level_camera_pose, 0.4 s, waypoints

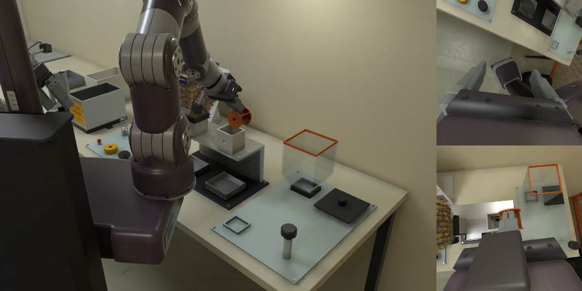R 51 493 1111, 51 76 42, 73 -12 -67, 1. L -460 454 1067, 42 90 13, 76 -27 -59, 94. Base. Camera 792, -1 49 87, 100 2 0
R513623528551576542573488433001 L385614517542590513576473441094 B500500500

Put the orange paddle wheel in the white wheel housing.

R507628536549574547571499429000
